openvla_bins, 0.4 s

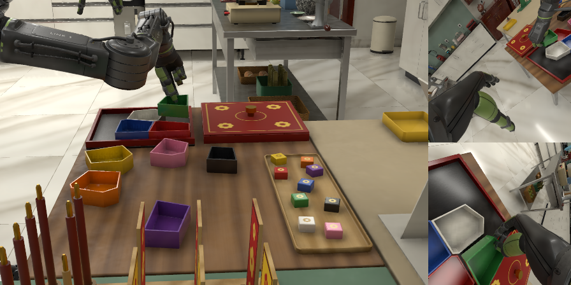R -108 -122 1439, 35 93 15, -12 -11 99, 0, tips 16 40 124, 24 54 125, 7 53 125, -10 42 56, -22 41 51. L -355 -407 1630, 1 93 37, -100 -1 4, 96, tips 15 12 123, 21 -106 124, 4 -106 125, -13 -107 122, -28 -104 102. Base. Camera 495, -1 -93 -37

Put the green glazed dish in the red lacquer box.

130 134 130 126 121 127 1 128 128 128 128 128 128 128 128 128 128 128 128 128 128 128 128 128 128 128 128 128 255 128 128 128 128 128 128 128 128 128 128 128 128 128 128 128 128 128 128
